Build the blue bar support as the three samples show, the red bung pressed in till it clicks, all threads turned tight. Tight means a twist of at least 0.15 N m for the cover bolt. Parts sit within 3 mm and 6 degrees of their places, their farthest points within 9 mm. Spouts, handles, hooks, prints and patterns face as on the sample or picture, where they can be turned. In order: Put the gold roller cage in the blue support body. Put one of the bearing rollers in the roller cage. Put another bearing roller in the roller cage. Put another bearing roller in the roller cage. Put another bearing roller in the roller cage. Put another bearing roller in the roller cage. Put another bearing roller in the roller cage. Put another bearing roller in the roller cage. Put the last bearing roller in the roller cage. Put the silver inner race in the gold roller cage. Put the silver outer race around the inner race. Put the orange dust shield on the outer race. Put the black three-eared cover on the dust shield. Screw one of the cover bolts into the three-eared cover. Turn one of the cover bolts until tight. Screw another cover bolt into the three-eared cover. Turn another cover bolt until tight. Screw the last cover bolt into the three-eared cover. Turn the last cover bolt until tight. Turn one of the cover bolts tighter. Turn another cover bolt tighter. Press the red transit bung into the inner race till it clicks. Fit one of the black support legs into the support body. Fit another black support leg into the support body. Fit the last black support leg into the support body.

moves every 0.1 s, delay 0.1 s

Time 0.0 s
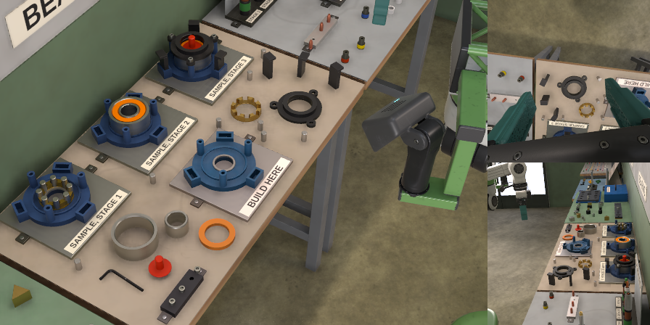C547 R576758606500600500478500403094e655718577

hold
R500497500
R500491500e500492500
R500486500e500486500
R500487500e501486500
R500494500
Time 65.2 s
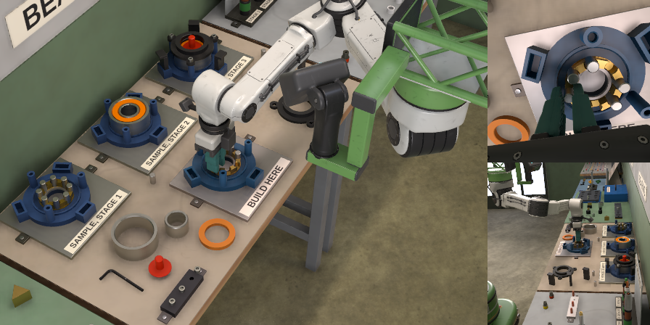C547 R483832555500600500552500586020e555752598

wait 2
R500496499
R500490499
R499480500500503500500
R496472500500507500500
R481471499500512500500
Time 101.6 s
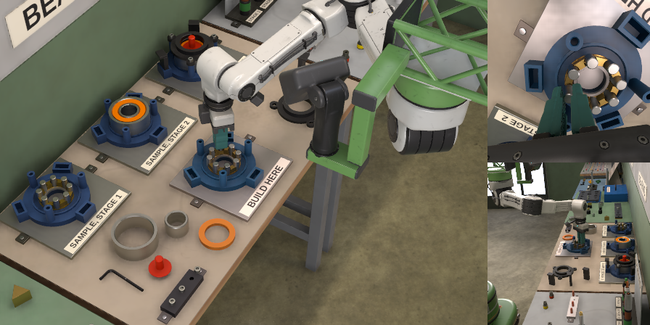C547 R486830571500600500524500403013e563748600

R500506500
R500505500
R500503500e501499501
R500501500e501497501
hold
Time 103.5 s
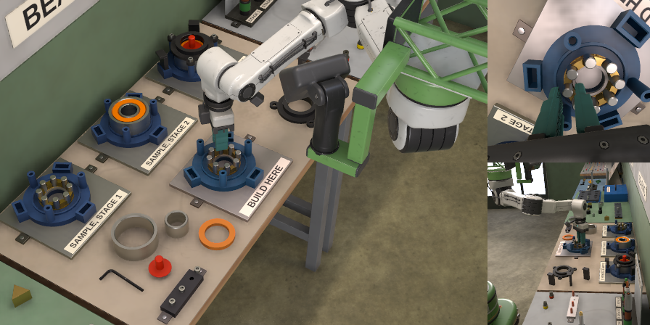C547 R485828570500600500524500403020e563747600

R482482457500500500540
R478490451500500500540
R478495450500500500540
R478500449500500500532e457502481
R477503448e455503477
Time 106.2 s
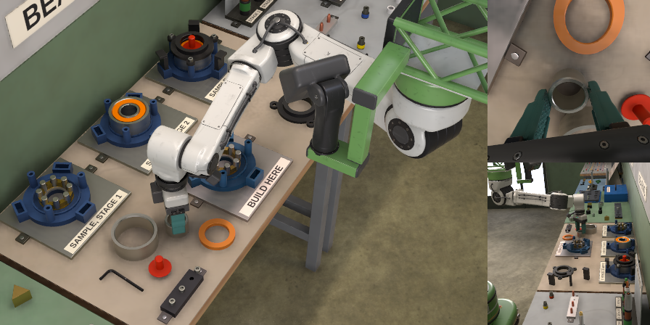C547 R462836518500600500524500403053e520756578

R501477502
R503467506
R510463518e517472514
R517465530e527473521
R522471539e538478527
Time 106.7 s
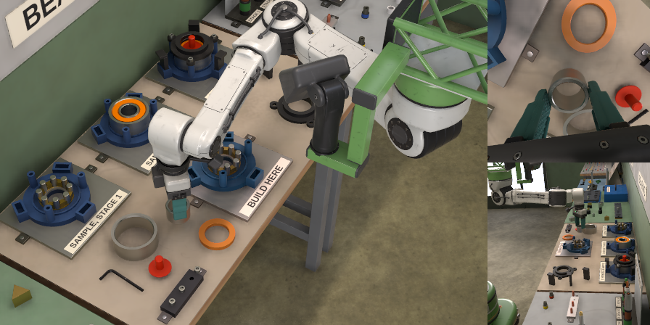C547 R464824521500600500524500403052e523748581

R525479543e540483525
R526487546e545489525
R526490547e545491522
R527496547e545495519
R526502545e543500516
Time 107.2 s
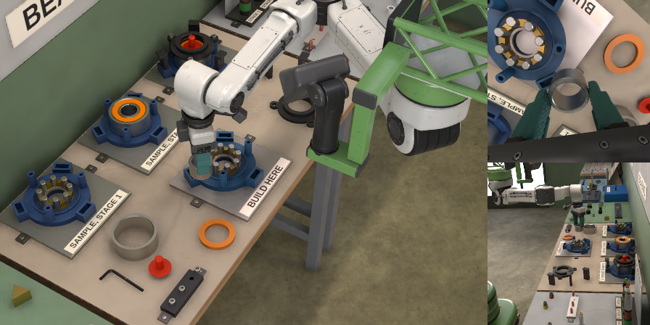C547 R477814544500600500524500403053e546740594

R522509539e536505512
R517513530e527505508
R511514518
R505511508
R501506502
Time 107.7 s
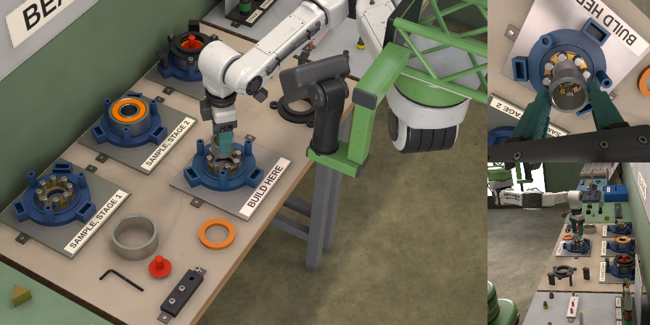C547 R487819562500600500524500403053e563742600

hold
hold
hold
R500500499
R500502499
R500504499
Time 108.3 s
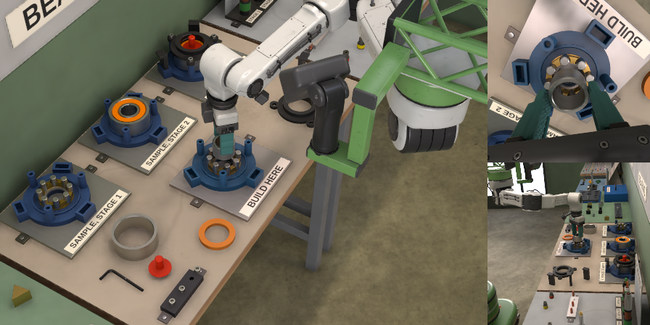C547 R488821562500600500524500403053e563743600

R500505500
R500505500
R500505500
R500505500
R500505500
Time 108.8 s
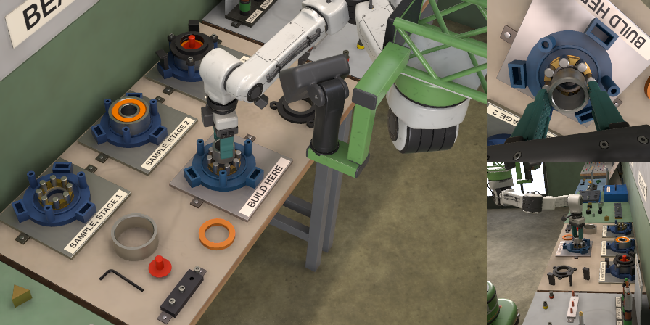C547 R488824562500600500524500403053e563745600

R500505500
R500505500
R500505500
R500505500
R500505500
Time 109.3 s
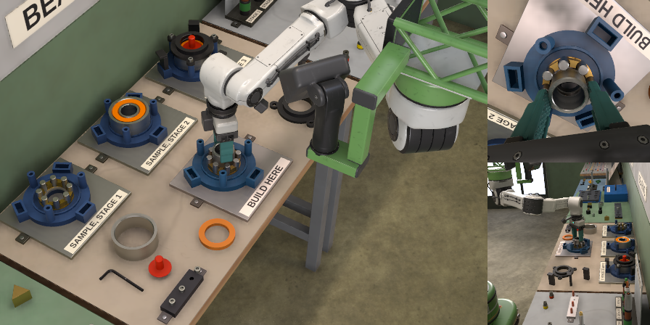C547 R488827562500600500524500403053e562747600

R500504500
R501504500
hold
R500500500
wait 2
R500500500500500500510
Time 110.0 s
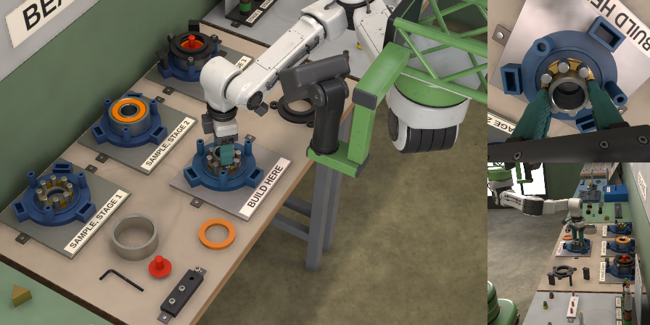C547 R488829562500600500524500403053e562749600

R500500500500500500506
hold
hold
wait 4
R500494500
R500488498e500489500
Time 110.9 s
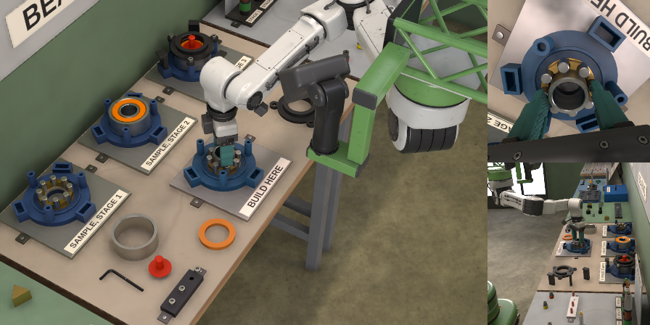C547 R488829562500600500524500403059e562749600

R495480493
R487476485500500500490
R476479474
R468485464e459494486
R464491458e451497480
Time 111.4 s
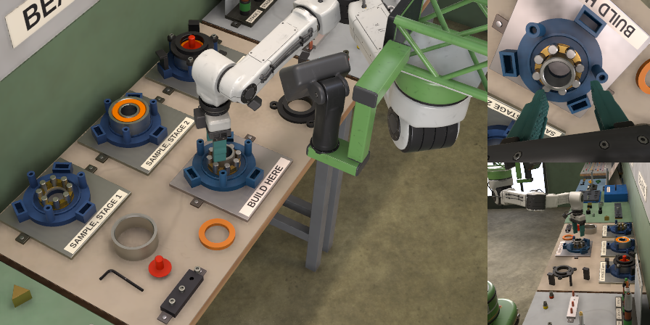C547 R482820556500600500524500403059e555744598

R463495458e451501477
R463499458e452505474
R463502457e455504472
R463504457e455506468
R463506459e459509467
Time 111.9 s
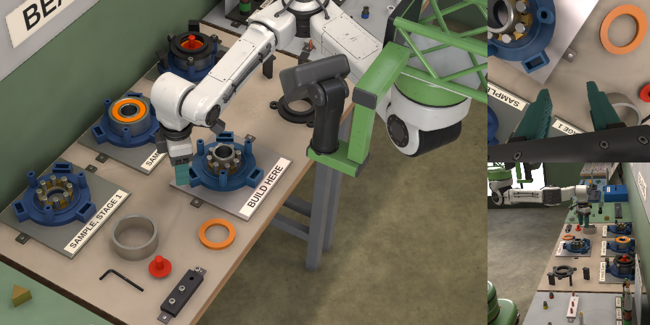C547 R464818536500600500524500403049e530744585

R464509459e462511465
R465512460e464513463
R470515465e471512466
R476518473
R485517484
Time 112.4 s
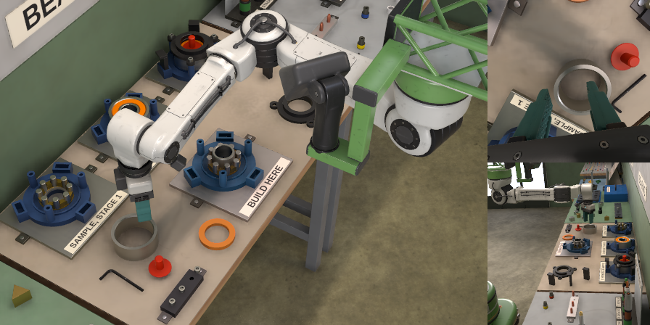C547 R444823513501600500524500403049e509749566

R492511493
R498507498
hold
hold
hold
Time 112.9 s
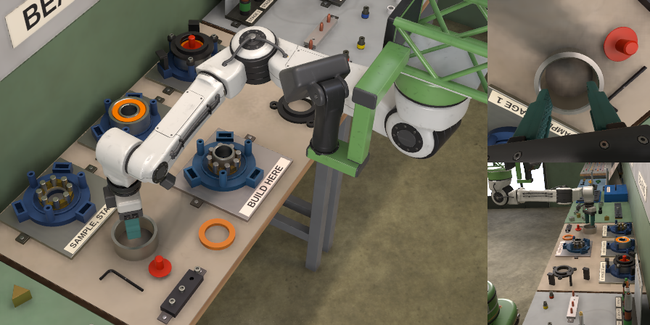C547 R439829508500600500524500403049e505754561

R501502500
R502505500
R502510500
R501512500
R500511500
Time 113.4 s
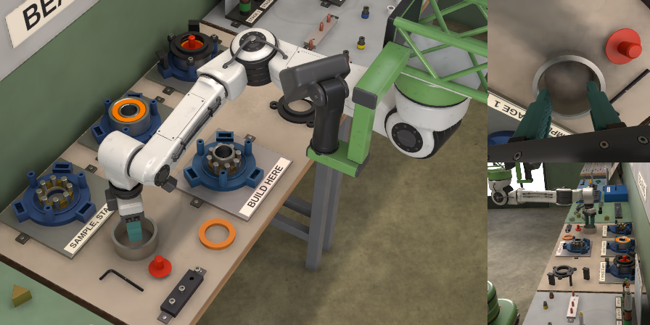C547 R440832508500600500524500403049e506755561

R500508500500500500519
R500504500
R500502500
hold
hold
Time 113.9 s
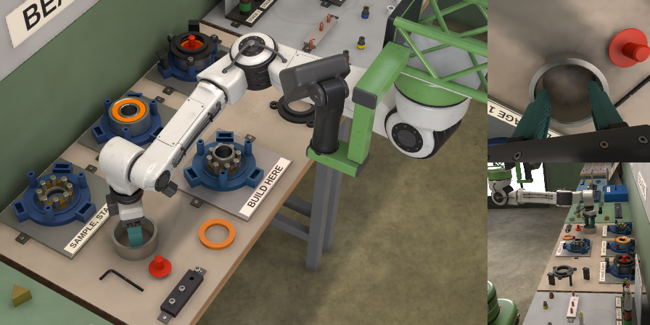C547 R440835508500600500524500403056e505758561

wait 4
R500499500500500500490
R500499500500500500490
R500499500500500500490
hold
R500500500500500500493
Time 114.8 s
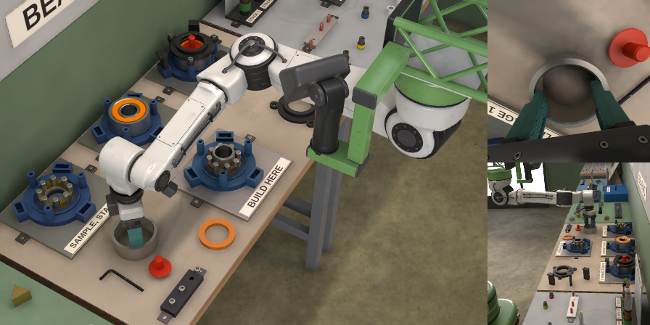C547 R440835508500600500524500403060e505758561

Re500497500
hold
hold
hold
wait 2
R500496500
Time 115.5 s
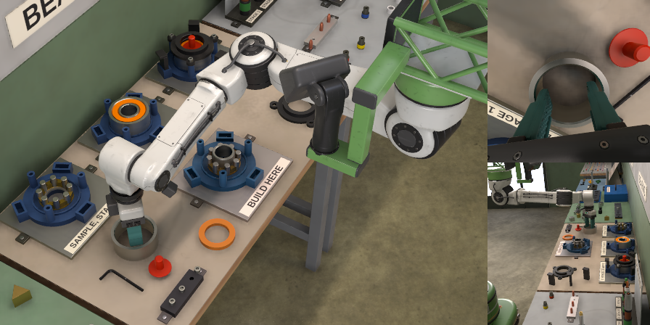C547 R440835508500600500524500403049e505757561

R500493500
R501489500
R501486499
R500487499
R500491500
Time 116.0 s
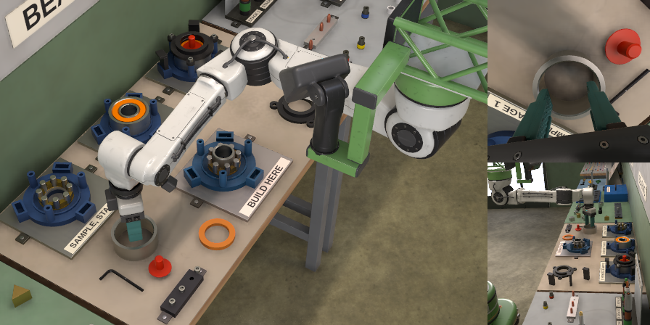C547 R440830508500600500524500403049e506755561

hold
hold
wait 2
R500502500
R500505500
R500510500
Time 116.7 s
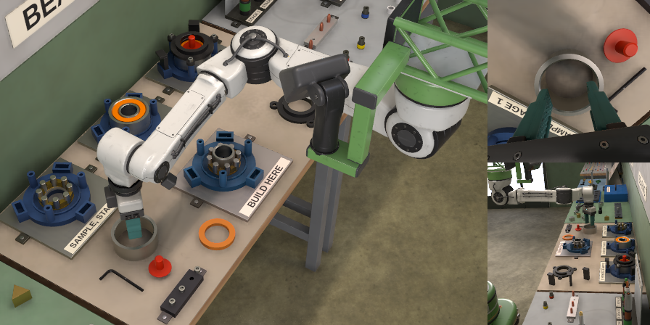C547 R440829508500600500524500403049e506754561

R500513500e500505499
R500511500
R500507499500500500519
R500505499
R500502500
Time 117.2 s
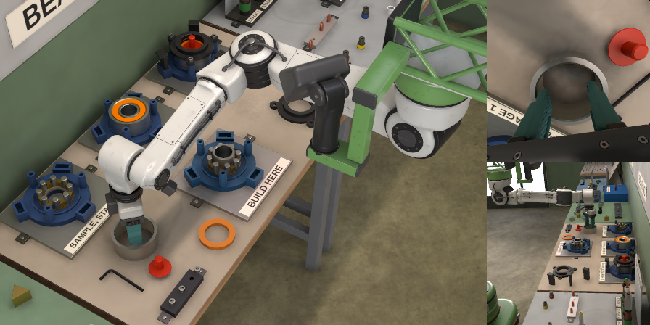C547 R440835508500600500524500403049e505757561

hold
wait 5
R500500500500500500490
R500500500500500500490
R500500500500500500490
hold
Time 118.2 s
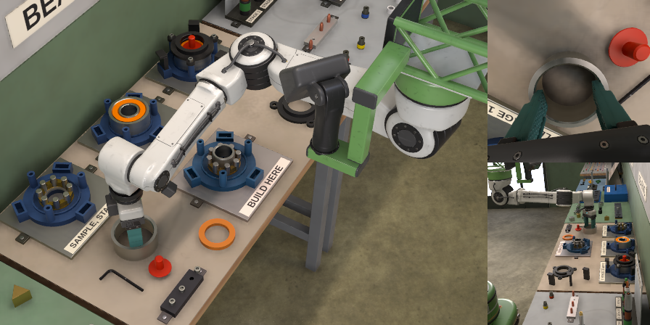C547 R440835508500600500524500403062e505757561

hold
R501499500500500500494
hold
hold
R500500500
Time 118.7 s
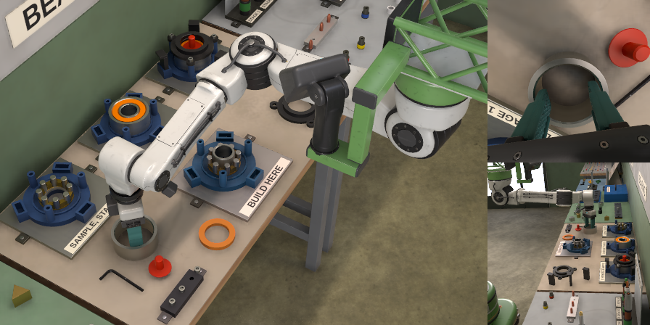C547 R440835508500600500524500403052e505757561

hold
hold
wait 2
R500497500
R500493500
R500488500
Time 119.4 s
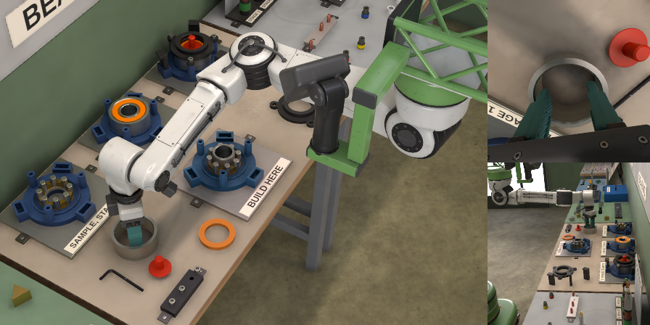C547 R440835508500600500524500403049e505757561

R500486500
R501488500
R501492500
R500495500
hold
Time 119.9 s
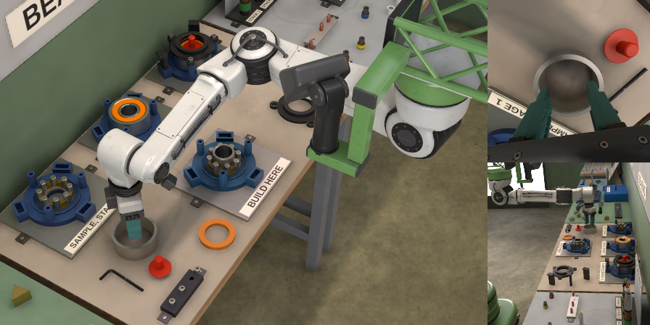C547 R440829508500600500524500403049e506754561

hold
hold
R500503500
R500506500
R500510500e501503500
R500513500e500504499
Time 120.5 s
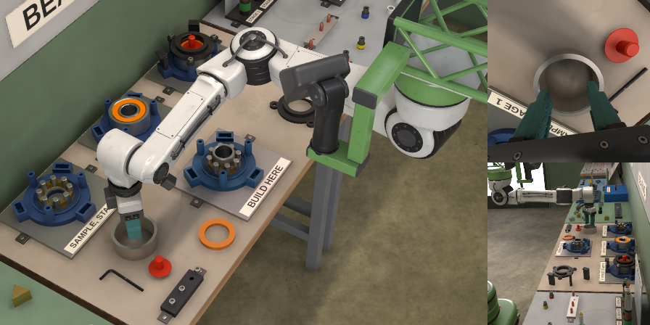C547 R440830508500600500524500403049e506755561

R500511500
R500508500500500500519
R500503500
R501502500
hold
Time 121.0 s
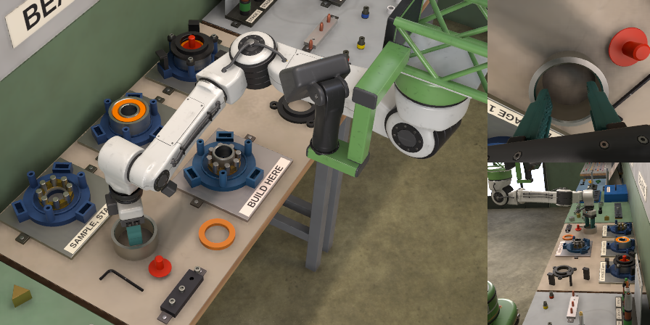C547 R440835508500600500524500403049e505757561

hold
R500500500
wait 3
R500500500500500500490
R500500500500500500490
R500500500500500500490
